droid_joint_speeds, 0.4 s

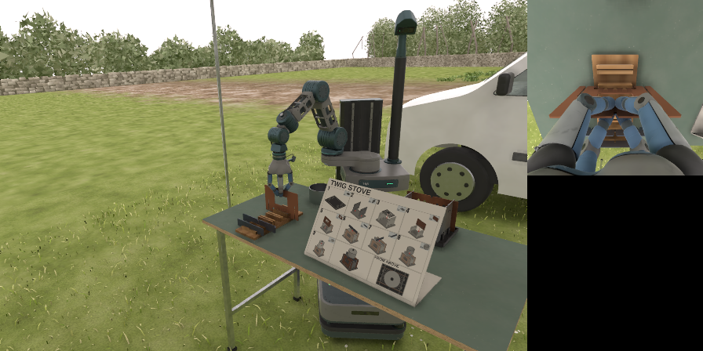R joints 96 -51 20 112 0 48 -50, 302 -414 907, 0 0 -100, 99 11 0, 8, tips 0 -13 158, 13 0 158, 0 14 159, -14 0 159. Torso joints 587. Base. Camera 1747 -310 1479, -94 -12 -32, -11 99 -5

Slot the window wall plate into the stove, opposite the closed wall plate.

[0.00, 0.01, -0.03, -0.01, 0.00, 0.04, 0.00, 1.00, 0.000, 0.049, -0.035, -0.069, 0.000, -0.055, 0.000, -0.069, -0.058, 0.070, 0.000, -0.055, 0.000, 0.000, 0.000, 0.000]
